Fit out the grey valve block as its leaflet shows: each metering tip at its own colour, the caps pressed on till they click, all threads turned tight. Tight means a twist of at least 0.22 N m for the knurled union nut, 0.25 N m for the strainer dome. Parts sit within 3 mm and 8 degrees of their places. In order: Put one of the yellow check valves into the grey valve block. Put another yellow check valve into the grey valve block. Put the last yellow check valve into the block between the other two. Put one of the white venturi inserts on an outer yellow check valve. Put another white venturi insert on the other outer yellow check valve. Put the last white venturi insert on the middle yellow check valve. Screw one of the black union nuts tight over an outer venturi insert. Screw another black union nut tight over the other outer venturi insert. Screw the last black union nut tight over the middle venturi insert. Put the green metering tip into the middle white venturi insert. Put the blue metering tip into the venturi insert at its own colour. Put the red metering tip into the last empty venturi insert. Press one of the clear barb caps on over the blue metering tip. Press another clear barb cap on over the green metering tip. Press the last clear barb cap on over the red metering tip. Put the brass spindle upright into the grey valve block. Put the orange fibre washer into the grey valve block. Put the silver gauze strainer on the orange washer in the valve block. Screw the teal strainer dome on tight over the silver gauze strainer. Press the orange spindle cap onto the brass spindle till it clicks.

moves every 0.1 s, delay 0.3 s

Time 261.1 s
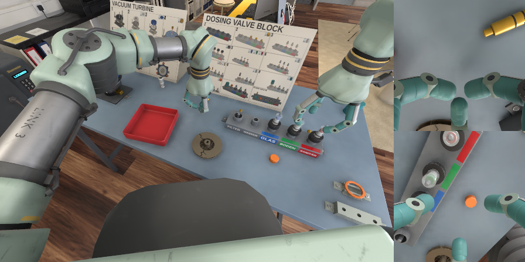C552 R577581321500600500460500408060t500461646i533519646m467519646e633537281 L501612363499600499558501581010t500515632i511494632m489494632e448540318 E494552

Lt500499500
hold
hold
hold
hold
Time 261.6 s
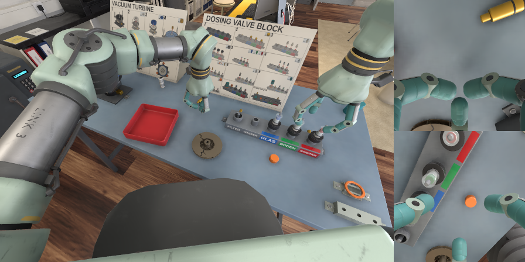C552 R577581321500600500460500408060t500461646i533519646m467519646e633537281 L501612363499600499556501583009t500513633i511494632m489494632e448540319 E494552

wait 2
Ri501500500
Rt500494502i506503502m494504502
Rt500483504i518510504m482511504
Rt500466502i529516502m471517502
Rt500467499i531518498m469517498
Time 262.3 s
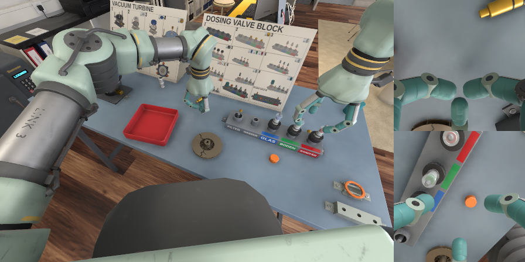C552 R577581321500600500460500408060t500461646i533519646m467519646e633537281 L501612363499600499556501583009t500513633i511494632m489494632e448540319 E494552

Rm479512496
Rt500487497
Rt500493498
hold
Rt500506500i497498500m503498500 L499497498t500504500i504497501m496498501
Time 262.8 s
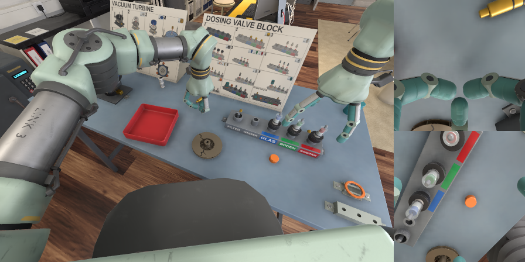C552 R577581321500600500460500408139t500423648i568539648m433539648e633537281 L501612363499600499556501583009t500513633i511494632m489494632e448540319 E494552

Rt500513500i490494500m510494500 L499490498t500511500i511494500m490494500
R498499499500499500500t500512500m510494500 L499481498
R492500501500493500500t500509499i492495499m509495499 L499471499
R483502503500486500500t500506499i492495499m509495499 L497466497
R470504507500475500500t500505500i491495500m510494500 L485464491500499500500t500501500
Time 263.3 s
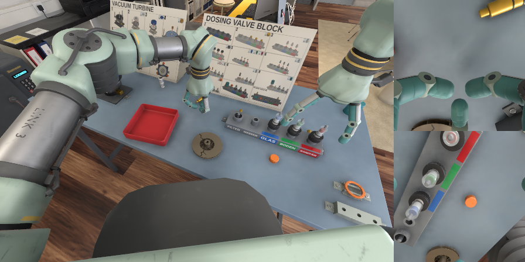C552 R577581321500600500460500408136t500424647i566538648m434538647e633537281 L501612363499600499556501583018t500518633i515491633m485492633e448540318 E494552

R459506511500465500500t500506500i490494500m511494500 L471466483500498500500
R447508515500454500500t500507500i490494500m511494500 L454471475500497500500
R438510517500446500500t500508500i490495500m511494500 L443477468500497500500
R432512519501441500500t500508500i490494500m511494497 L437483464500497500500
R430513519500438501500t500508500i490494496m510494493 L435486462500497500500
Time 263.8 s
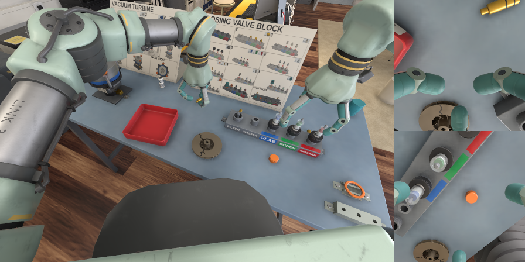C552 R570583323500600500481500402105t500436647i552530647m450529647e628535287 L498600362499600500555501583033t500525633i521488632m479488632e443532317 E494552

R430513519500438501500t500508500i490494492m511493489 L434489461499497500500
R430513519500437501500t500509500i489494487m511494489 L434490461499497500500
R430513519501437501500t500512495i490494490m510494493 L433492461499497500500
R429513520501437501500t500512491i490495494m509495497 L433492461500497500500
R429513520501437501500t500512488i492495498m505497499 L433493461500496500500
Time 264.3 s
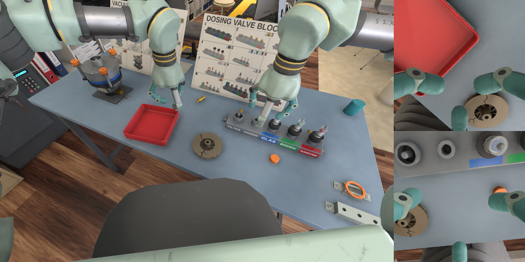C552 R546587331500600499555499416070t500449647i535520643m468519640e611532307 L476593349500600500552500585033t500525633i522488632m479488632e417524310 E494552

R429512520500437501500t500512491i495497499m503498500 L433493462
R430513519500437500500t500509495i497498500 L434494462499497500500
R430513519500438501500t500507498 L435495462499497500500
R430513520501437501500t500505499 L440496464499497500500
R431513520501437501500t500494502i498499499m502499499 L447496468500497500500
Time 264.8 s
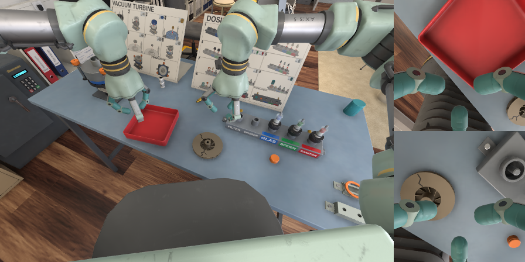C552 R519593339500600499599500486038t500468634i521512633m479512633e586530322 L450591334500600501548500588033t500525633i522488632m479488632e392522296 E494552

R432512520501438501500t500502500i500500499m501500500 L458497475
R434512519501439501500 L470497481
R441511517500445501500i501500500 L483498489
R450509515500453501500 L492498494499499501500
R463507511501464501500
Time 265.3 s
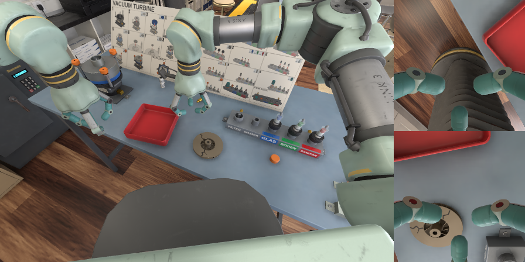C552 R492598347501600499577500564033t500472634i519511632m481511632e559530328 L427589322501600500545499589033t500525633i522488632m479488632e373524276 E494552

R473504507501474501500
R485502504 L502498499500500500500
hold
R498499500
R500499499500499500500
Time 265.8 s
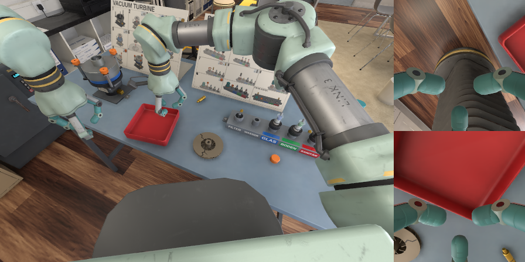C552 R473602353501600499526500596030t500477633i520511632m481512633e538533327 L423589319500600500544500590033t500525633i522488632m479488632e371524272 E494552

hold
hold
hold
hold
hold
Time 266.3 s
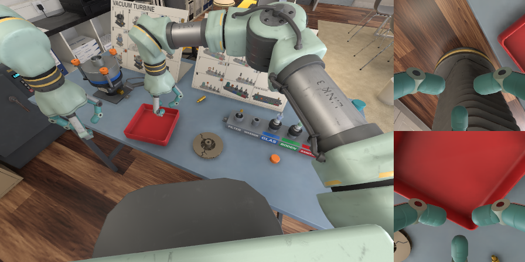C552 R470603354501600500520500598030t500477633i520511632m481512633e535533327 L423589319500600500544500590033t500525633i522488632m479488632e371524272 E494552

R503498499
R504499499 L503499499
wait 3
L501498499
hold
hold
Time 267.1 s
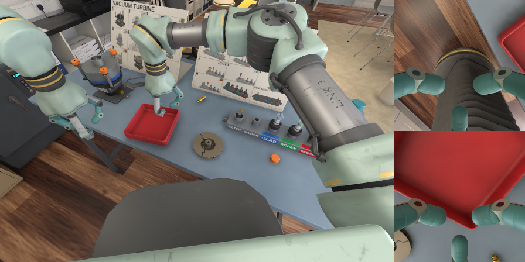C552 R471603354501600500520500598030t500477633i520511632m481512633e535533327 L423589319500600500544500590033t500525633i522488632m479488632e371524273 E494552

B501501498
B504506489
B509515475
B514524460
B519532448
B524537438
B527541430
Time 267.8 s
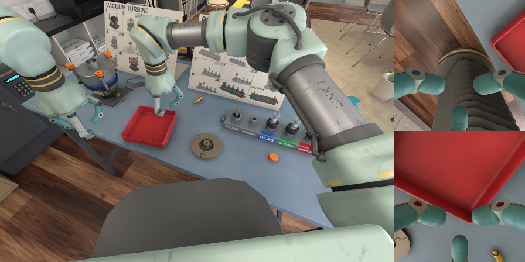C552 R470602354500600500520500598030t500477633i520511632m481512633e533533328 L423589320500600500544500590033t500525633i522488632m479488632e370524271 E494552

B529543425
B529544423
B528543426
R502498498 B526540432
B522535441
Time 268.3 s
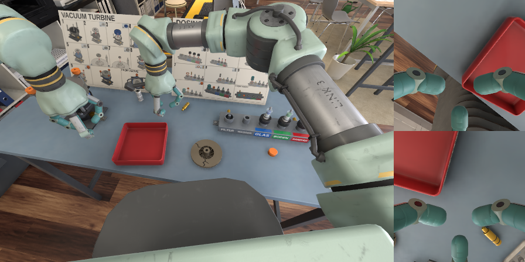C552 R471603354501600500520500598030t500477633i520511632m481512633e535533327 L423589319500600500544500590033t500525633i522488632m479488632e372524268 E494552

B518528452
B513521465
B507512479
hold
hold
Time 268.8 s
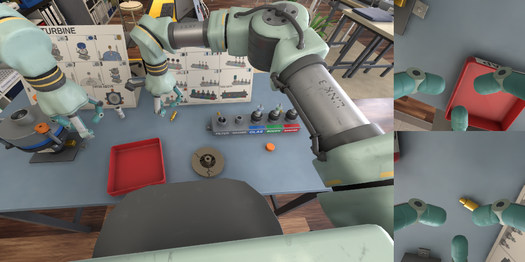C552 R472603353501600499520500598030t500477633i520511632m481512633e537533327 L424589319500600500544500590033t500525633i522488632m479488632e373524270 E494552

hold
hold
R499500501500500500500
R500500500
hold
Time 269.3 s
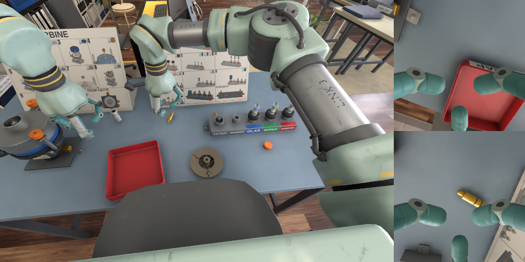C552 R471602354500600500520500598030t500477633i520511632m481512633e535533328 L423589319500600500544500590033t500525633i522488632m479488632e370524273 E494552

hold
hold
hold
hold
R501505499
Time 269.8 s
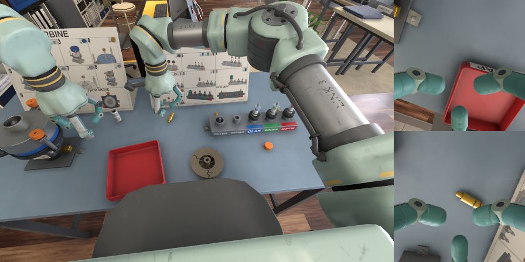C552 R471603354500600500520500598030t500477633i520511632m481512633e536533327 L423589319500600500544500590033t500525633i522488632m479488632e371524273 E494552

R502511499500501500500
R502520499500502500500
R503525499500503501500
R503524499500503501500
R502521499
R502521499
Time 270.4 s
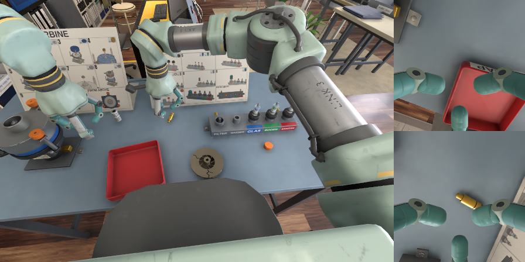C552 R471606354501600500521500598030t500477633i520511632m481512633e536535328 L423589319500600500544500590033t500525633i522488632m479488632e371524273 E494552

R501524499
R501524499
R501521499
R501516499
R501511499
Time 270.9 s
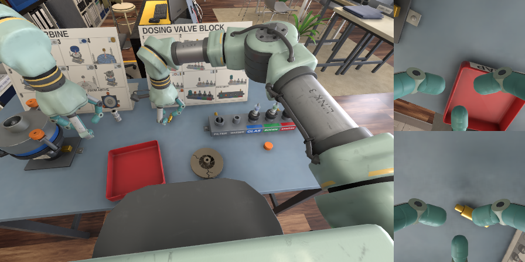C552 R471615354500600500523500597030t500477633i520511632m481512633e536541329 L423589319500600500544500590033t500525633i522488632m479488632e371524273 E494552

hold
hold
hold
hold
hold
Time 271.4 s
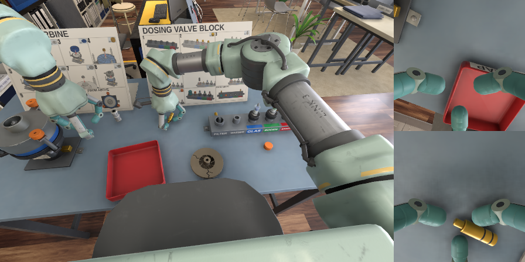C552 R471622354500600499523501597030t500477633i520511632m481512633e535546329 L423589319500600500544500590033t500525633i522488632m479488632e371524273 E494552

R501499499
hold
R501500499
hold
R501501499
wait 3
Rt500504500i497499500m504498500
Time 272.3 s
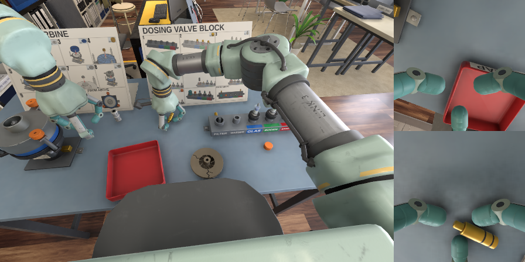C552 R471623354500600500523500597030t500477633i520511632m481512633e535546329 L423589319500600500544500590033t500525633i522488632m479488632e371524273 E494552

Rt500510500i491496500m504497500
Rm504497500
Rt500503500i496498500m504497500
Rt500502500i497498500m504497500
Rt500499499i498499499m502499499
R502500498t500502498i496498497m504498497
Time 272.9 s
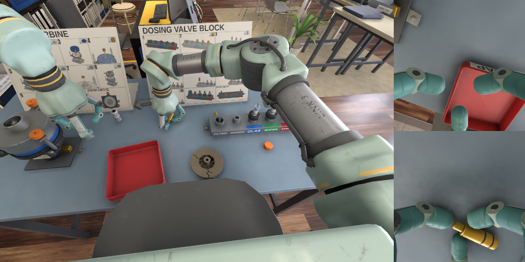C552 R471623354500600500523500597017t500485633i514508632m484509633e535546329 L423589319500600500544500590033t500525633i522488632m479488632e371524273 E494552

Ri496498497
R502499499t500503498i495497497m504498497
R501499499t500502499i495498498
hold
hold
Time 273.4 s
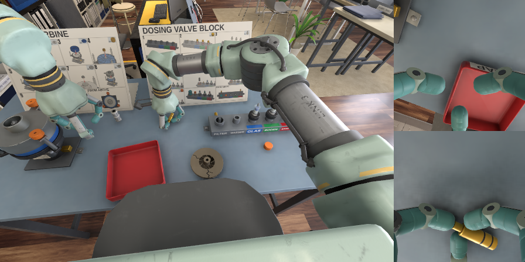C552 R471623354500600500523500597013t500486632i513507632m486507632e536546329 L423589319500600500544500590033t500525633i522488632m479488632e371524273 E494552

R501500499
Rm504499498
hold
hold
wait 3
R501499499
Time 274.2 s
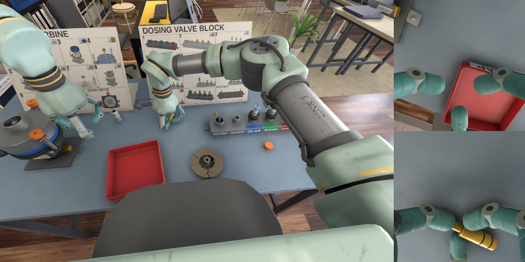C552 R471623354500600500523500597012t500486631i512506632m486507632e535546329 L423589319500600500544500590033t500525633i522488632m479488632e371524273 E494552

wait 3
R501500499
hold
hold
R501499499
hold
hold
R501497499
R502494498501501500500
R502490498
R502486499500502500500
R501481499496506501500t500502499i495499497
R500477499492511503500
R500475500486520505500
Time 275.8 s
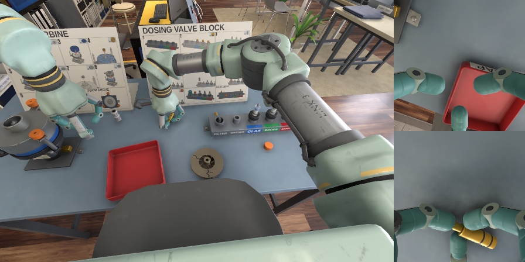C552 R472622354500600500524500597012t500486631i512506632m486507632e536546329 L423589319500600500544500590033t500525633i522488632m479488632e371524272 E494552

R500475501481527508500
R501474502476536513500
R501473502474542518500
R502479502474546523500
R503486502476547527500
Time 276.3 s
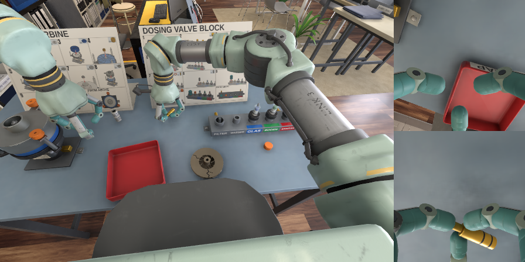C552 R471614354493599486544516589012t500487631i512507632m486507632e537544329 L423589319500600500544500590033t500525633i522488632m479488632e371524273 E494552

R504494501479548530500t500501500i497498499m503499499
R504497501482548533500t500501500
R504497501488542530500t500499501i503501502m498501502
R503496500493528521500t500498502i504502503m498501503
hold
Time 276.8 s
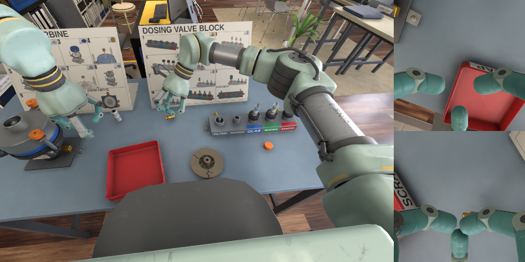C552 R470608354449582474572557539005t500488631i507505630m490506630e556555331 L423589319500600500544500590033t500525633i522488632m479488632e371524272 E494552

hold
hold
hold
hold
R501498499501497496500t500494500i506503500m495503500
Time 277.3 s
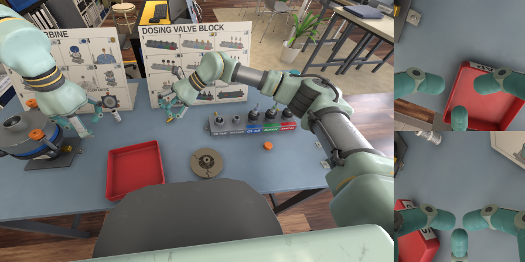C552 R469606355426566487565575512010t500487633i511506633m488507633e574569327 L423589319500600500544500590033t500525633i522488632m479488632e370524272 E494552

R500498499502492491500t500491500i508505500m493504500
R499497499504486484500i507504500
R498497499507481478500
R497498498510476472500t500499500
R497499497514473468500
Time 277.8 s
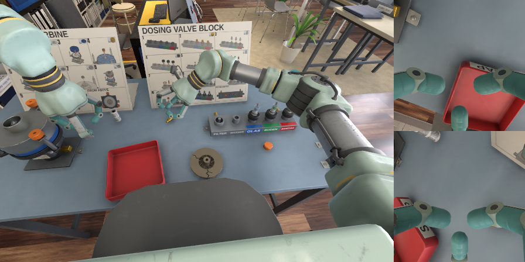C552 R469607355430569485568572516023t500480633i516510632m484510633e572568327 L423589319500600500544500590033t500525633i522488632m479488632e370524272 E494552

R497501497518470466500
R498503497520470467500
R498504497521472471500
R499505497519476476500
R500504498516482482500
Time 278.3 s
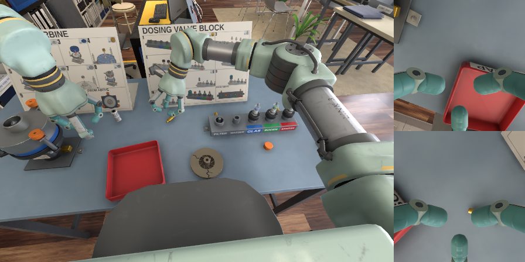C552 R469608354467592480578538550028t500478633i519511633m481511633e552550331 L423589319500600500544500590033t500525633i522488632m479488632e371524272 E494552

R501503498512487488500
R501502498508492493500
hold
hold
hold
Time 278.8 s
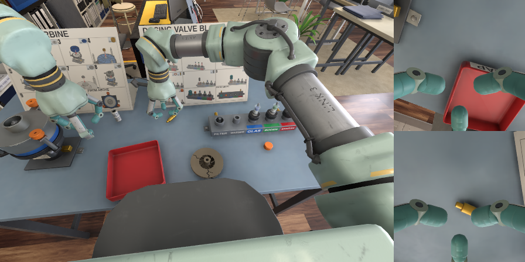C552 R470610355498600498566503575028t500478633i519511633m481511633e535539328 L423589319500600500544500590033t500525633i522488632m479488632e371524273 E494552

hold
R502504498500499500500
R503510498500497500500
R504517497500496500500
R504521497500495500500
R503522497
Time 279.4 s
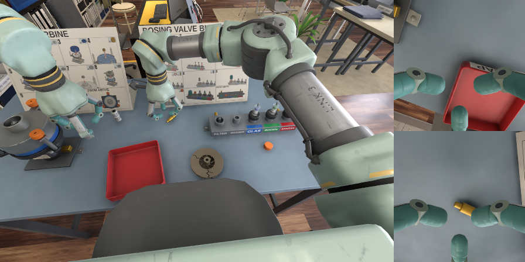C552 R469611354500600500564500577028t500478633i519511633m481511633e534538328 L423589319500600500544500590033t500525633i522488632m479488632e371524273 E494552

R502520498
R501516498
R501512499
R501507499
hold
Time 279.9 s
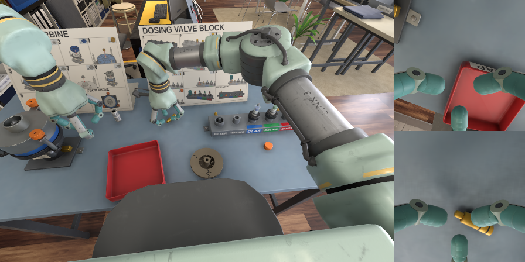C552 R470619354500600500560500580028t500478633i519511633m481511633e534543328 L423589319500600500544500590033t500525633i522488632m479488632e371524273 E494552

hold
hold
hold
hold
R501499499
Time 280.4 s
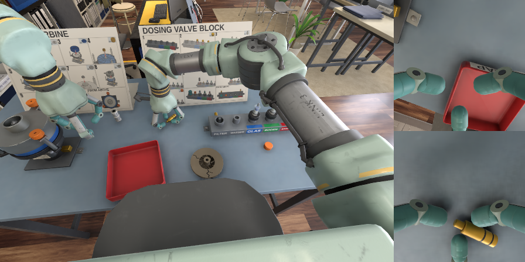C552 R470622354500600500560500580028t500478633i519511633m481511633e534545329 L423589319500600500544500590033t500525633i522488632m479488632e371524273 E494552

R501500499
hold
hold
R501500499
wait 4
Rt500506500i496497500m505497500
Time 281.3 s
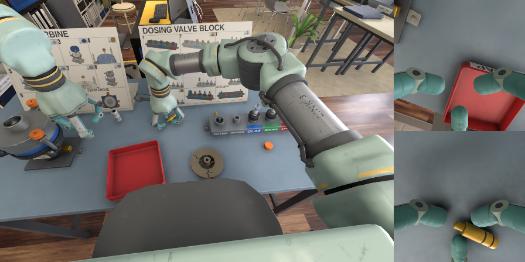C552 R470623354500600500560500580028t500478633i519511633m481511633e534545329 L423589319500600500544500590033t500525633i522488632m479488632e371524273 E494552

hold
Rt500505500i496497500m505497500
Rt500500499i499500499m501499499
Rt500501499i496498498m504498498
R502499499t500502498i495498497m505497497
R502500499t500503499
